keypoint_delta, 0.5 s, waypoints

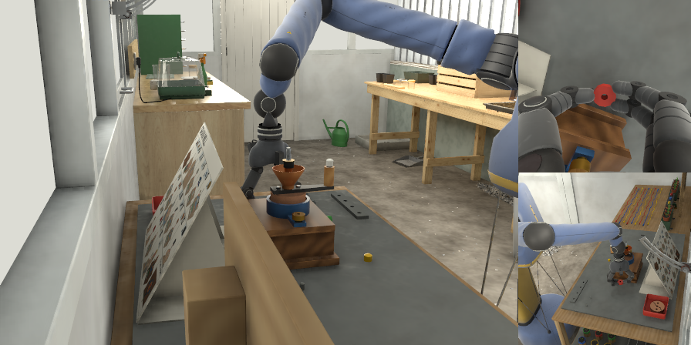R 25 431 1222, 0 100 0, 84 0 54, 23, tips 0 -26 158, 15 20 160, -15 20 160. Base. Camera 487, 0 27 96, 100 1 0

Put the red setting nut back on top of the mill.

R508371467531500494468500503t500507497i500493498m500492497 B500500500
